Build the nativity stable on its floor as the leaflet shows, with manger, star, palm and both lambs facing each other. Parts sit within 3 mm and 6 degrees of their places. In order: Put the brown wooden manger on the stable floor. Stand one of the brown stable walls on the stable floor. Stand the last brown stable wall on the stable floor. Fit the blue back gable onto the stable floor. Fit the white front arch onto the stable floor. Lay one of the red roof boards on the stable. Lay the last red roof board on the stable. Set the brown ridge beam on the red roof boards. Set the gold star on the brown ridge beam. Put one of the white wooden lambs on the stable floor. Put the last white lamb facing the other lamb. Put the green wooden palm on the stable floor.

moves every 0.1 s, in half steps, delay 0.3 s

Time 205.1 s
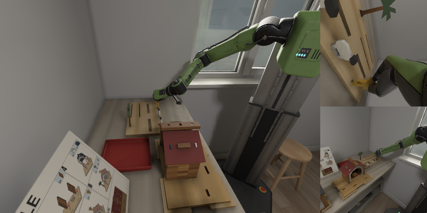C529 R502607468490566574401499487000t515536624i516555626m506545567r490541559e571542489

R455476463500466500500
R446484462498464499500
R445486460497462500500
R449484458497462500500
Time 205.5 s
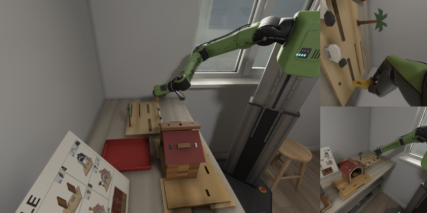C529 R496598462474562574405498468000t515536624i516555626m506545567r490541559e567533490

R456482456497462500500
R458480456497462500500
R461480456498462499500
R467478455498462499500
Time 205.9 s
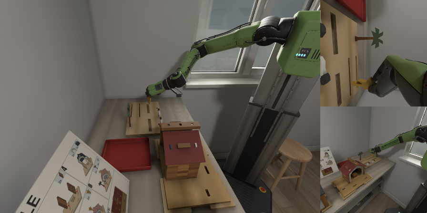C529 R484595452455563563418498443000t515536624i516555626m506545567r490541559e563527489

R470476455500462500500
R474474453500462500500
R478476451500462500500t502506499r500501500
R481474454501462498500
